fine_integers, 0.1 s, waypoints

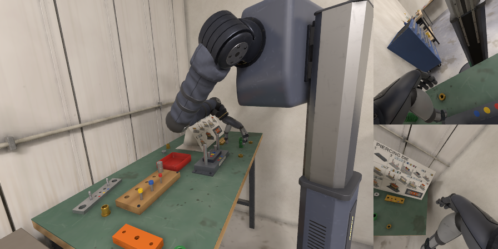R 378 -448 1212, 0 0 -100, 100 0 0, 96, tips 15 -12 123, 21 106 124, 4 106 125, -13 107 122, -28 104 102. L 302 -113 909, 0 0 -100, 86 51 0, 66, tips 15 -6 124, 21 -87 126, 4 -87 125, -13 -87 122, -28 -90 109. Base. Camera -240 598 1206, 78 -59 -21, -62 -78 -8
37778,-44825,121195,-22212,-22211,4,9600,1494,-1204,12306,2111,10566,12424,395,10633,12532,-1255,10669,12163,-2815,10436,10223,30151,-11327,90888,-15526,-27253,-38,6554,1475,-645,12441,2055,-8699,12575,374,-8699,12550,-1282,-8720,12184,-2758,-8978,10886,0,0,0

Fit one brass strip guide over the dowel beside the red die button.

37818,-44843,121260,-22212,-22212,-1,9600,1492,-1200,12307,2112,10562,12425,393,10631,12533,-1256,10666,12164,-2816,10434,10224,29149,-13639,88276,-15814,-27154,35,6682,1482,-657,12444,2050,-8783,12570,377,-8718,12552,-1281,-8706,12198,-2731,-8983,10849,-8,4,8
